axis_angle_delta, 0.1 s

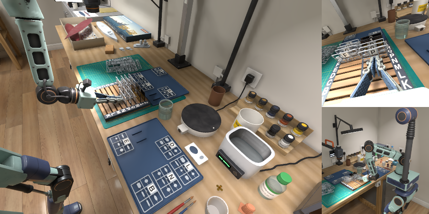R 488 167 828, 89 0 -46, 1 -100 0, 3. Base. Camera 335 -426 1338, 42 60 -68, 85 -52 6

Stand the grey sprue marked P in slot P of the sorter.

position: 0.0 0.0 -0.1; rotation: 0.09 1.00 -0.02 0.2; gripper: 0.0
